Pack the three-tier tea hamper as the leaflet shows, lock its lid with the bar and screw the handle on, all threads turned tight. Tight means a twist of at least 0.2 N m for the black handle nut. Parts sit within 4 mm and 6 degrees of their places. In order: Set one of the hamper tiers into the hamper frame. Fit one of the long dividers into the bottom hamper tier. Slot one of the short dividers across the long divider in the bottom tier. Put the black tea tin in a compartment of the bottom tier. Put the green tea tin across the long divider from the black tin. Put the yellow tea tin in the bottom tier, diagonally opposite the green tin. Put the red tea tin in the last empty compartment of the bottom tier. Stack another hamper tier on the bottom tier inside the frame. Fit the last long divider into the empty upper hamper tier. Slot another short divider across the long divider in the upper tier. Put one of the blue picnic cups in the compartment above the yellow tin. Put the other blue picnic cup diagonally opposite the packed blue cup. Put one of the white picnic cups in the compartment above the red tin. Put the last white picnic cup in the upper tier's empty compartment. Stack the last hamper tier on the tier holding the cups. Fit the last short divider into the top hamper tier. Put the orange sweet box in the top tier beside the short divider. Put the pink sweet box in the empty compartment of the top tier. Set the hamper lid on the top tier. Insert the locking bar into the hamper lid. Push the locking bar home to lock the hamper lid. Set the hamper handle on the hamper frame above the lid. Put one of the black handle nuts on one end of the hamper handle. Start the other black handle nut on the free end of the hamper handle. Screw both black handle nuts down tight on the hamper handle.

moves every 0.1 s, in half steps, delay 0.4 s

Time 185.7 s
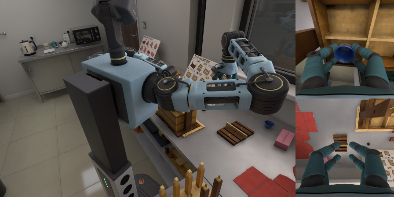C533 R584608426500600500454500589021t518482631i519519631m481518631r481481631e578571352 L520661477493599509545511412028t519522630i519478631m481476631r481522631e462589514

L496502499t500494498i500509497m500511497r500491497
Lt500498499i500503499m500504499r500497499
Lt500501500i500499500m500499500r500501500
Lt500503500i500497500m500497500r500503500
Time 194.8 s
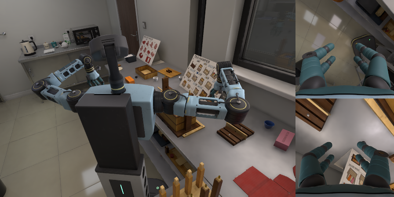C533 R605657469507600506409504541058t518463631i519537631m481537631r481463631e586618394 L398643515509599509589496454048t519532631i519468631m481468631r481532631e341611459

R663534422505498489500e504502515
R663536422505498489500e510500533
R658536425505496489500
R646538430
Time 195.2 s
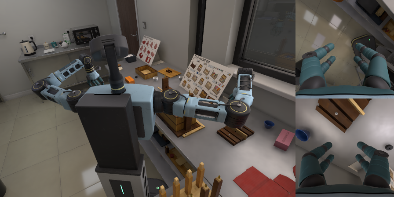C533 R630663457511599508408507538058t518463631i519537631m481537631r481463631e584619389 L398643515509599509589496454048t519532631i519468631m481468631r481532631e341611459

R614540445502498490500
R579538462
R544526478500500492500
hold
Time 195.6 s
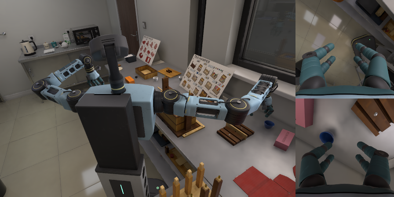C533 R655669446513598511407508537058t518463631i519537631m481537631r481463631e585619393 L398643515509599509589496454048t519532631i519468631m481468631r481532631e341611459

hold
hold
hold
hold
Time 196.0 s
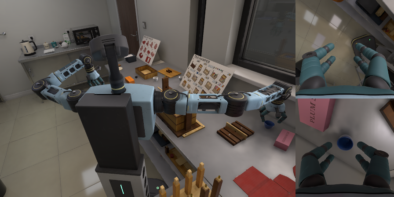C533 R667675439516598512407511536058t518463631i519537631m481537631r481463631e588617404 L398643515509599509589496454048t519532631i519468631m481468631r481532631e341611459

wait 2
R498498500
hold
R498496501
hold
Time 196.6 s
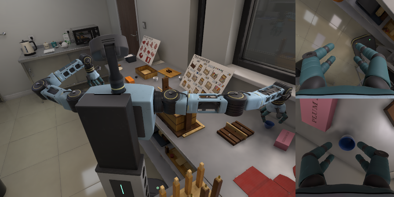C533 R668675439517598512408512536058t518463631i519537631m481537631r481463631e588617404 L398643515509599509589496454048t519532631i519468631m481468631r481532631e341611459

hold
R496498499
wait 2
R495518495t500505500i500495500m500495500r500505500
R493538494
R493552494t500505500i500495500r500505500
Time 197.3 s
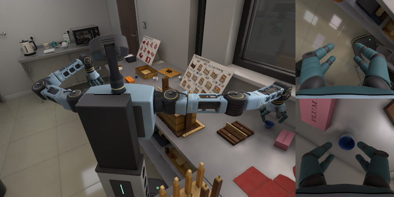C533 R668675440517598512408512536058t518463631i519537631m481537631r481463631e588617405 L398643515509599509589496454048t519532631i519468631m481468631r481532631e341611459

R495552495t500505500i500495500m500495500r500505500
R497536497t500505500i500495500m500495500r500505500
Rt500505500i500495500m500495500r500505500
Rt500505500i500495500m500495500r500505500
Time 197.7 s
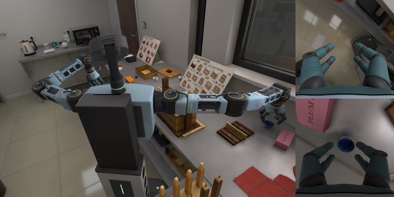C533 R668678439517598512408512536051t518467631i519534631m481534631r481467631e588617404 L398643515509599509589496454048t519532631i519468631m481468631r481532631e341611459

Rt500504500i500495500m500494500r500505500
Rt500504500i500495500m500494500r500505500
Rt500504500i500495500m500494500r500505500
Rt500504500i500499500m500499500r500501500
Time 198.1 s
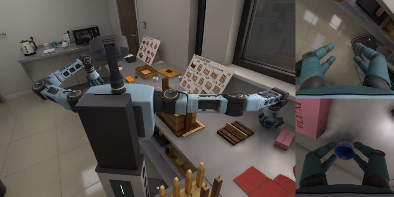C533 R668684439517598512408512536040t518472631i519529631m481529631r481472631e588618404 L398643515509599509589496454048t519532631i519468631m481468631r481532631e341611459

Rt500502500i500495499m500495499r500505499
Rt500505499i500490497m500489497r500511497
Rt500508497i500484495m500483494r500517495
Rt500509497r500516495
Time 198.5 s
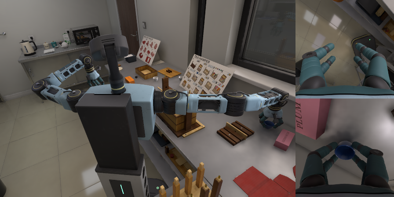C533 R667684439517598512408512536032t518476631i519525631m481524632r481475632e588618404 L398643515509599509589496454048t519532631i519468631m481468631r481532631e341611459

hold
Rm500486496
hold
hold
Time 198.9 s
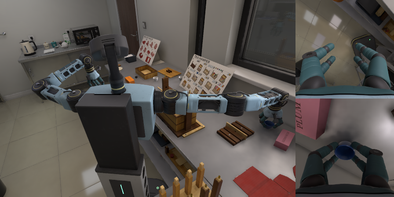C533 R667684439517598512408512536029t519478630i519523631m481522631r481476631e588618404 L398643515509599509589496454048t519532631i519468631m481468631r481532631e341611459

R499488498e500494498 L499490498e500488500
R499472498e500478498 L499474498e500474500
R499452498e499464496 L499454498e501460502
R497444497e499456496 L497446497e501454502
R496442499e499454496 L497446497e501452502
R496448499e500454498 L496450499e501454502
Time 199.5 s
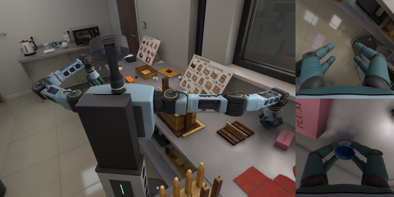C533 R668684439517598512408512536029t519478630i519523631m481522631r481477631e588618404 L398642515509599509589496454048t519532631i519468631m481468631r481532631e341611459

R498450500e500454500 L498452500e501454502
R499454498e500456502 L498456500e501456502
R499456498e500458502 L499458498e500458502
R499454498e500456500 L499458498e500456500
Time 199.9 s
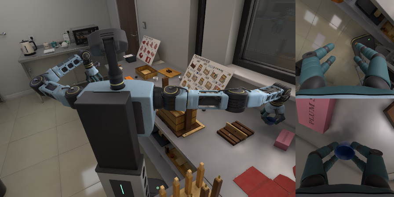C533 R667675439517598512408512536029t519478630i519523631m481522631r481477631e588610404 L398633515509599509589496454048t519532631i519468631m481468631r481532631e342603460

R498458500e500456502 L497460497e500456500
R498468500e501458504 L497470497e497458497
Le499472498
hold
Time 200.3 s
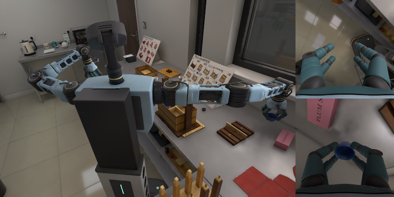C533 R667669439517598512408512536029t519478630i519523631m481522631r481477631e588605404 L398627515509599509589496454048t519532631i519468631m481468631r481532631e342598460

hold
hold
hold
R485482503
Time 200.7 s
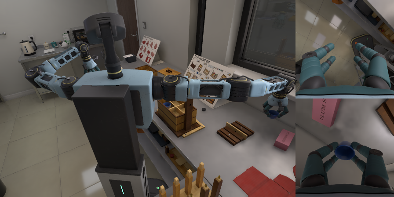C533 R668664439517598512408512536029t519478630i519523631m481522631r481477631e588599404 L398623515509599509589496454048t519532631i519468631m481468631r481532631e341591459

R469466509501500502500
R436448526503500503500e484510428
R404436539505500505500
R376428552507498506500
R363424557509498506500
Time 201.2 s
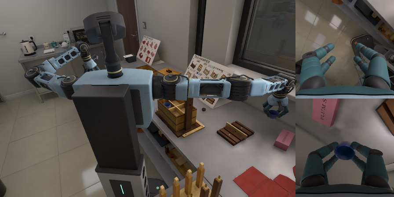C533 R667664439517598512408512536029t519478630i519523631m481522631r481477631e588598404 L398623515509599509589496454048t519532631i519468631m481468631r481532631e341591459

R355424562508498508500 L498500500
R351424563508498508500
R349426562508498510500e487506470
R349428562508498510500e492510484
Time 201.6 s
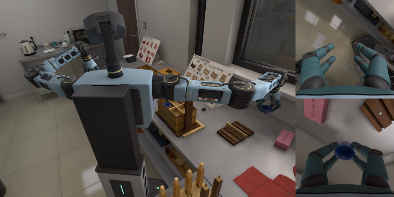C533 R656656445515598514407509537029t519478630i519523631m481522631r481477631e585599392 L398623515509599509589496454048t519532631i519468631m481468631r481532631e341591459

R349428562508498510500
R351428563510498511500
R351428565510498511500
R351428565508498510500
